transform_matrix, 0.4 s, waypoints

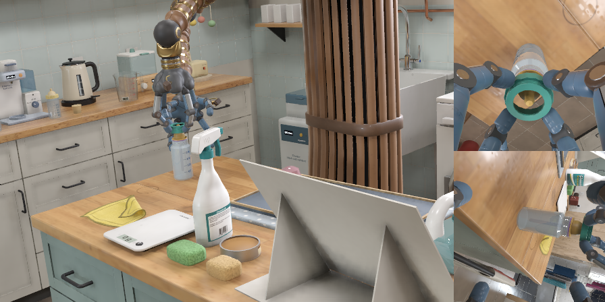R 478 -149 108, 41 81 -42, 77 -5 64, 169, tips 0 -95 179, 95 0 179, 0 94 179, -95 0 179. L 600 -5 171, 0 0 -100, 99 14 0, 53, tips 0 35 178, 36 0 179, 0 -37 179, -36 0 178. Camera 1559 1820 632, -51 -82 -26, -83 54 -9
right matrix: -0.494 0.767 0.410 0.478 0.587 -0.054 0.808 -0.149 0.642 0.639 -0.424 0.108; gripper: 0.169; thumb: 0.000 -0.095 0.179; index: 0.095 0.000 0.179; middle: 0.000 0.094 0.179; ring: -0.095 0.000 0.179
left matrix: -0.137 0.991 -0.005 0.600 0.991 0.137 0.002 -0.005 0.003 -0.004 -1.000 0.171; gripper: 0.053; thumb: 0.000 0.035 0.178; index: 0.036 0.000 0.179; middle: 0.000 -0.037 0.179; ring: -0.036 0.000 0.178

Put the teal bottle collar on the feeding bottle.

right matrix: -0.494 0.767 0.410 0.478 0.588 -0.053 0.807 -0.149 0.641 0.639 -0.425 0.108; gripper: 0.170; thumb: 0.000 -0.094 0.179; index: 0.094 0.000 0.179; middle: 0.000 0.095 0.179
left matrix: -0.136 0.991 -0.001 0.600 0.991 0.136 -0.001 -0.005 -0.001 -0.001 -1.000 0.158; gripper: 0.038; thumb: 0.000 0.018 0.171; index: 0.009 -0.001 0.166; middle: 0.000 -0.010 0.166; ring: -0.010 0.000 0.166
